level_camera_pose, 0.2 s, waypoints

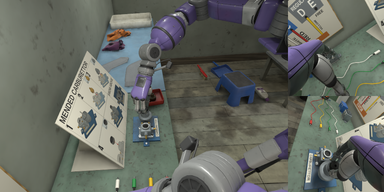R -27 521 530, 0 100 0, -43 1 -90, 20, tips 15 28 124, 24 62 125, 6 64 125, -11 43 56. L -40 423 110, 0 100 0, 100 0 2, 96, tips 15 12 123, 21 -106 124, 4 -106 125, -13 -107 122. Camera 623, -4 65 76, 100 6 0
R493630383500600500457501410020t500500500i500500500m500500500r500500500 L490606277500600500600500502096t500500500i500500500m500500500r500500500

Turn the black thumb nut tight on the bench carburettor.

R493630383500600501436501423005t502514496i498491497m501494498
